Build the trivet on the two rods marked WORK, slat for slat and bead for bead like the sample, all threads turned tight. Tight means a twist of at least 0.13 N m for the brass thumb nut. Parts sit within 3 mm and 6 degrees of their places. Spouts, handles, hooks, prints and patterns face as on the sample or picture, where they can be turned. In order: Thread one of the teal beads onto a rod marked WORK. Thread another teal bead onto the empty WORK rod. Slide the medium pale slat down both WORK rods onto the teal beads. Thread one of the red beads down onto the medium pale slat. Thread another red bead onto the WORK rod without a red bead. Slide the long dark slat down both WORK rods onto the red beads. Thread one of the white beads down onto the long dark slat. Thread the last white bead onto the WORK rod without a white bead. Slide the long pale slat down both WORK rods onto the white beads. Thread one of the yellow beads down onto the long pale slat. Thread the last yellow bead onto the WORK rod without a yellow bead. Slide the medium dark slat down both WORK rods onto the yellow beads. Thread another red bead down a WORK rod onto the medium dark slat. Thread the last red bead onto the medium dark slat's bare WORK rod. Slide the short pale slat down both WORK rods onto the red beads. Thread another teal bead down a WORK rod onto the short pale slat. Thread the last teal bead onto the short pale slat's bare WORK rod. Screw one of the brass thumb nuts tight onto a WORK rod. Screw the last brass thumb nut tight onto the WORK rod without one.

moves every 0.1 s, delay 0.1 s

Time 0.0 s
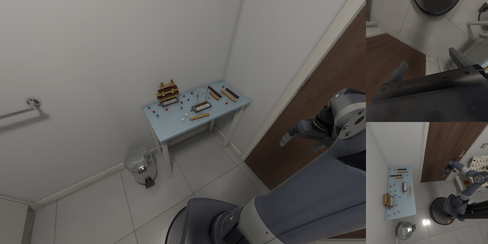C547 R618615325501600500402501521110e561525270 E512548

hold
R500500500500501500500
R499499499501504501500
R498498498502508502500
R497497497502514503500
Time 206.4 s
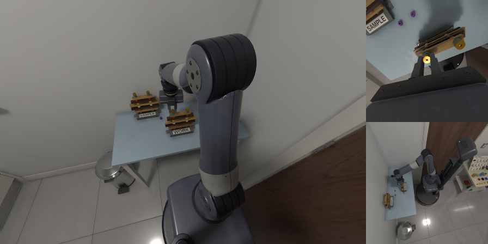C551 R486629373500600501600500495018e516528306 E486553

R501500500500556500500
R501500500499555500500
R501500499500555500500
R501500499500555500500
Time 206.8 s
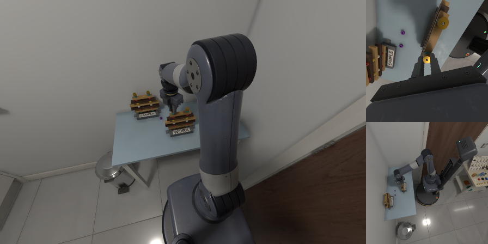C551 R486629373500600501563501423017e516528306 E486553

R501500499500555501500
R501500500499555501500
R501500500499555500500
R500500500500555500500
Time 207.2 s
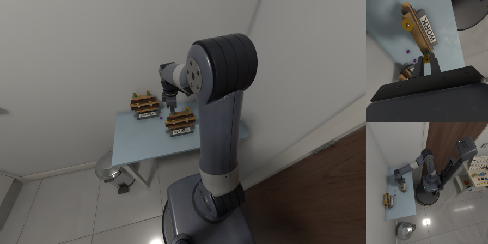C551 R486629373500600501486501401017e516528306 E486553

R501500499500556500500
R501500499500556501500
R501500499500555500500
R500500500500555500500
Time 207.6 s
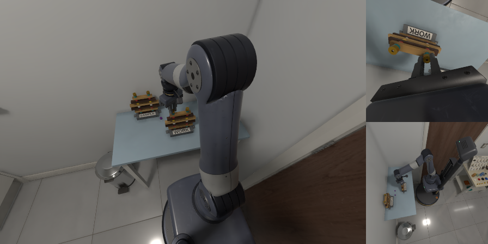C551 R486629373500600501417500444017e516528306 E486553

R500500500500555501500
R500500500500555501500
R500500499500555500500
R500500499500555500500
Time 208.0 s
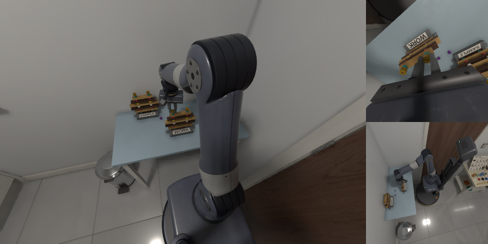C551 R486629373500600501401500514017e516528306 E486553

R501500499500555501500
R501500500500555501500
R500500500500555500500
R500500500500555500500
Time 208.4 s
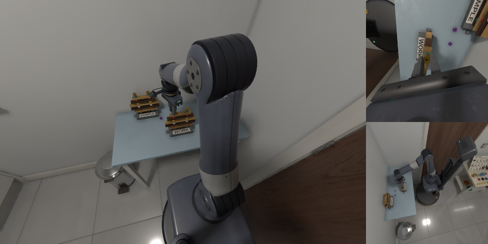C551 R486629373500600501453499588017e516528306 E486553

R500500499500555500500
R500500499500555501500
R500500499500555500500
R500500500500555500500
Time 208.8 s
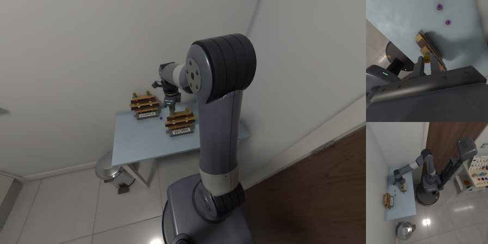C551 R486629373500600501524499597017e516528306 E486553

R501500500500551500500
R501500500500532501500
R501500499500511500500
R500500499500502500500
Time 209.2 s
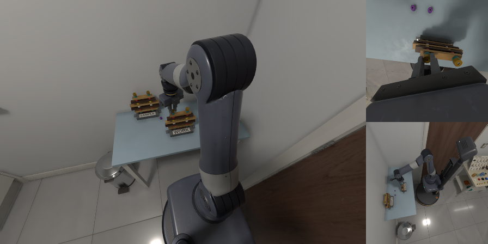C551 R486629373500600501581500559017e516528306 E486553

hold
hold
R501499500500476500521
R501500500500453500500
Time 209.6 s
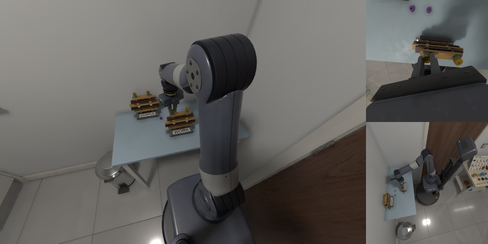C551 R486629373500600501581500559017e516528306 E486553

R500500500500446500500
R500499499500446500500
R501499499500444500500
R501499500500445500500
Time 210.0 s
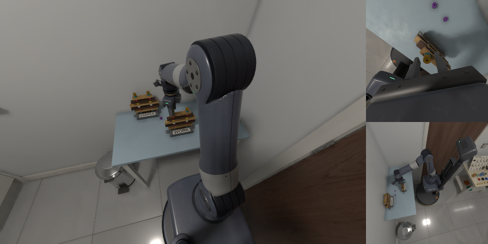C551 R486629373500600501508499600038e516528306 E486553

R501500500500445501500
R501500500500445501500
R501499499500444500500
R500499499500446500500
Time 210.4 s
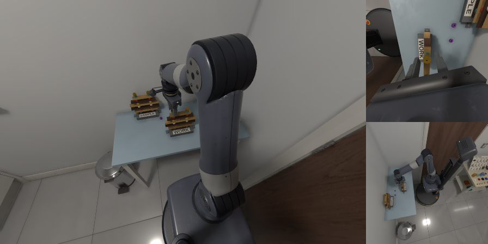C551 R486629373499600501431499573038e516528306 E486553

R500499500500445500500
R501500500500444500500
R501500499500445500500
R501500499500445500500
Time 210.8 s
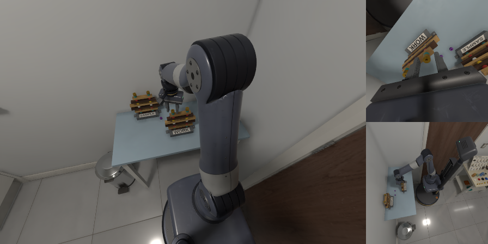C551 R486629373500600501400499508038e516528306 E486553

R501499500501445500500
R501499500501445500500
R501499499500445500500
R500500499500444500500
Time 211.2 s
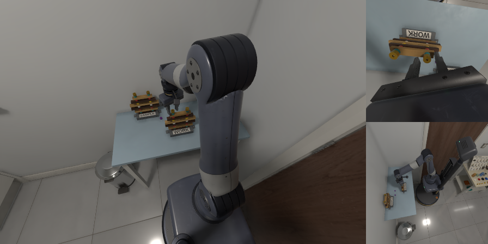C551 R486629373500600501434501424038e516528306 E486553

R500500500500446500500
R501500500500445500500
R501499500500445500500
R501499499500444500500
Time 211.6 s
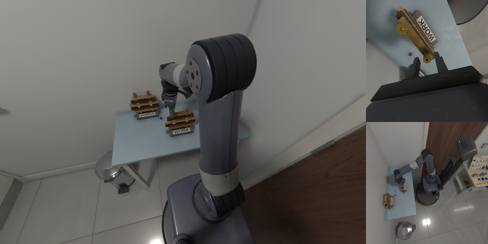C551 R486629373499600501511501401038e516528306 E486553

R500499499500444500500
R501500499500445500500
R501500500501446500500
R501500500501445500461
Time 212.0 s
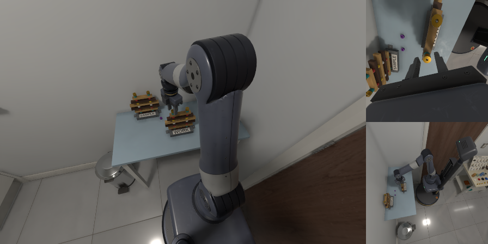C551 R486629373500600501582501442038e516528306 E486553

R500499499500445500500
R500499499500452500500
R501499500500492500500
R501500500500533500500
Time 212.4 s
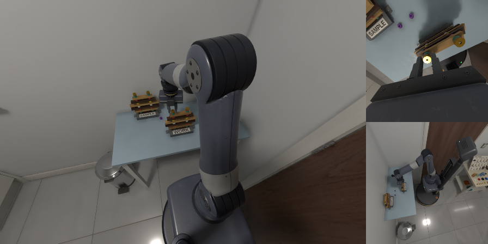C551 R486629373500600501600500508019e516528306 E486553

R501500500500551500500
R501500499500555500500
R501500499500556500500
R501500500500556500500
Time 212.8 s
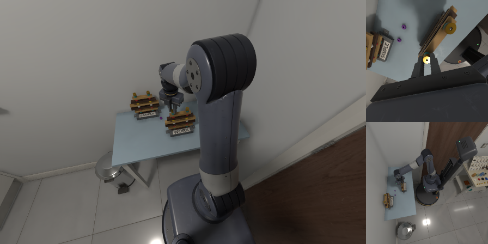C551 R486629373500600501585501447017e516528306 E486553

R500500500500555501500
R500500500500555500500
R501500499500555500500
R501500499500555500500
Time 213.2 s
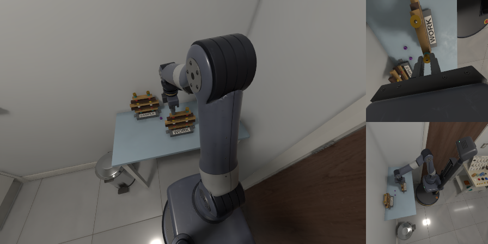C551 R486629373500600501506501400017e516528306 E486553

R501500499500555500500
R500500500500554500500
R500500500500556500500
R501500500500555501500
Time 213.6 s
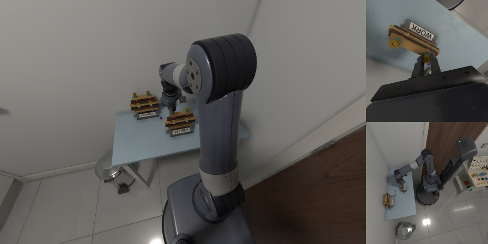C551 R486629373500600501430501428017e516528306 E486553

R501500500500555501500
R501500499500555500500
R500500499500555500500
R501500499500555500500
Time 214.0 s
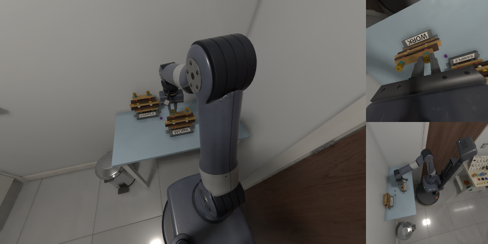C551 R486629373500600501400500503017e516528306 E486553

R501500500500555500500
R501500500500555500500
R501500500500555500500
R501500499500556500500
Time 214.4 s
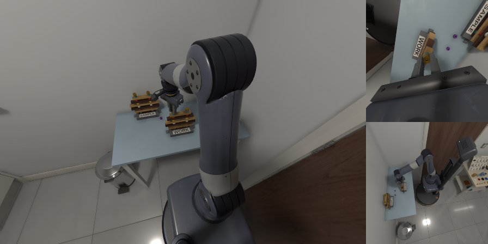C551 R486629373500600501428499569017e516528306 E486553

R501500499500555500500
R500500499500555500500
R500500500500556500500
R501500500500556501500
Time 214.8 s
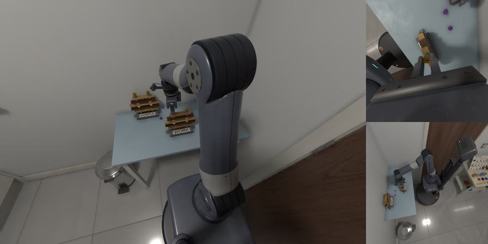C551 R486630373500600501514499599017e516528306 E486553

R501500500500554501500
R501500499500551500500
R500500499500531500500
R501499499500511500500
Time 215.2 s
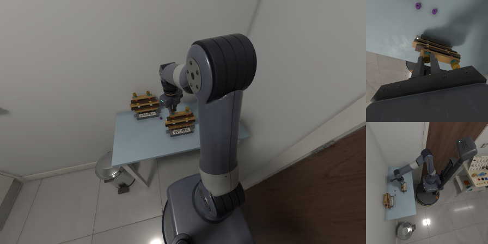C551 R486630373499600501575500566017e516528306 E486553

hold
hold
hold
R500500500500477500521
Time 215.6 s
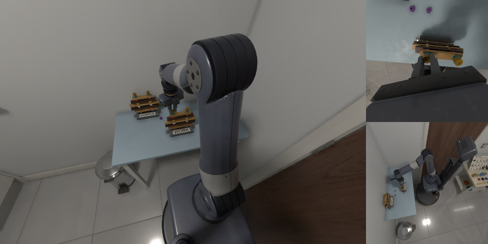C551 R486630373499600501581500559017e516528306 E486553

R500500500500454500500
R501499500500445500500
R501499500500445500500
R501499499500445500500
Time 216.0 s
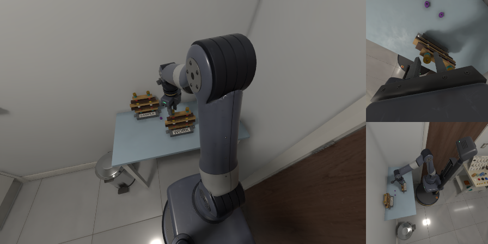C551 R486630373500600501528499596038e516528306 E486553

R501500499500445500500
R501500499500444500500
R500500500500445500500
R500499500500445500500
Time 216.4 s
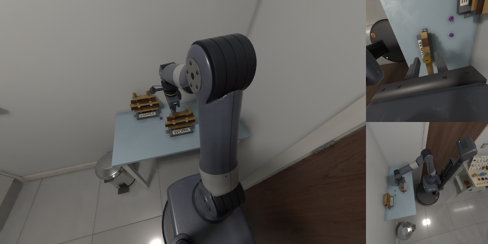C551 R486630373500600501457499590038e516528306 E486553

R501499500500445500500
R501499499500445500500
R501499499500444500500
R501500499500444500500
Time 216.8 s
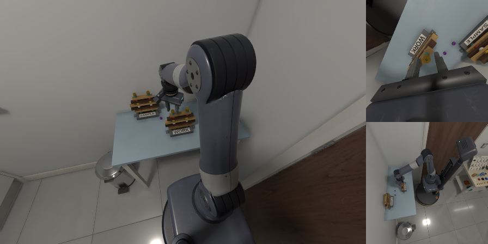C551 R486629373500600501402500519038e516528306 E486553

R501500500500445500500
R500499500500446500500
R500499500500445500500
R501500499500444500500
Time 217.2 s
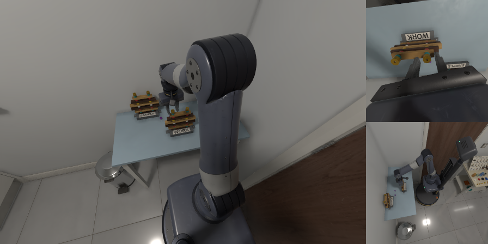C551 R486630373500600501414500449038e516528306 E486553

R501500499500444500500
R501499500500445500500
R501499500500445500500
R501500499500445500500
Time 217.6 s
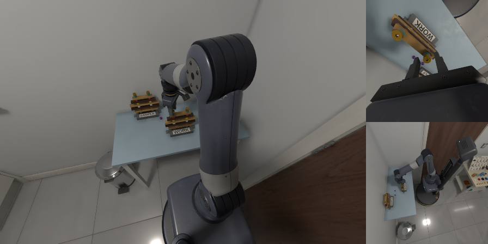C551 R486629373500600501491501400038e516528306 E486553

R500500499500445500500
R500499500500444500500
R501499500500445500500
R501500499500445500500
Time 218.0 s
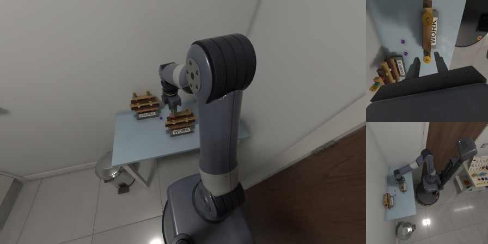C551 R486630373500600501560501420038e516528306 E486553

R501500499500445500461
R501499500500446500500
R501499500500453501500
R501500499500491501500
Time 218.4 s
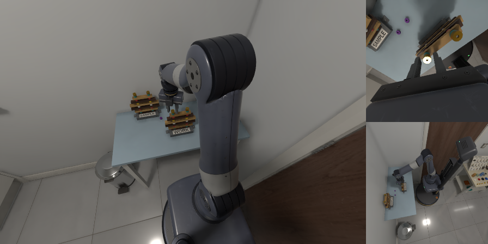C551 R486630373500600501600500500024e516528306 E486553

R500500499500533500500
R500500500500552500500
R501500500500554500500
R501500499500555500500
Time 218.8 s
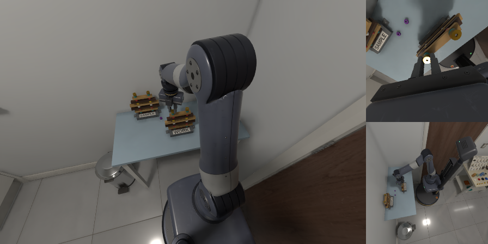C551 R486630373499600501594501465018e516528306 E486553

R500500499500556500500
R500500499500556500500
R500500500500554500500
R500500500500555500500
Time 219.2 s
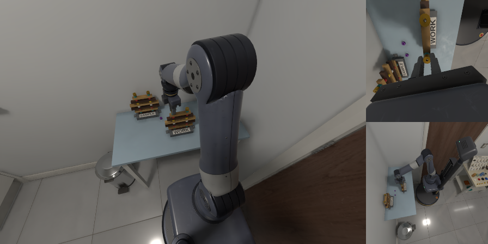C551 R486630373500600501527501404018e516528306 E486553

R500500500500555501500
R501500500500554501500
R501500500500555500500
R500500500500555500500
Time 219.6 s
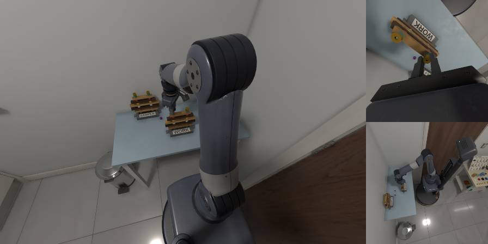C551 R486630373499600501447500415018e516528306 E486553

R500500499500555500500
R500500499500555500500
R501500499500555501500
R501500500500555501500
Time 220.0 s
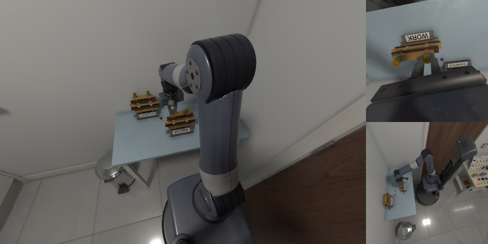C551 R486630373500600501402500482018e516528306 E486553

R501500500500556500500
R500500500500556500500
R501500499500554501500
R501500499500554501500
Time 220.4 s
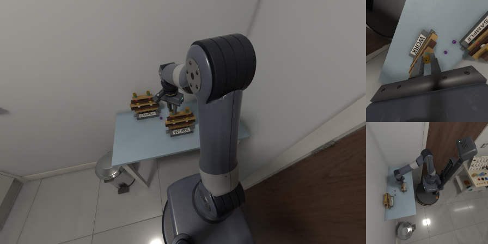C551 R486630373500600501416499554018e516528306 E486553

R501500500500555500500
R501500500500555500500
R501500500500555500500
R501500500500555500500
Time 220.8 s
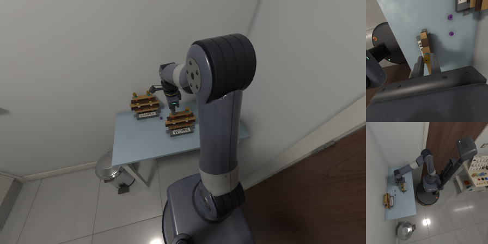C551 R486630373500600501483499598018e516528306 E486553

R501500500500555500500
R501500499500554500500
R501500499500551500500
R501499499500532500500
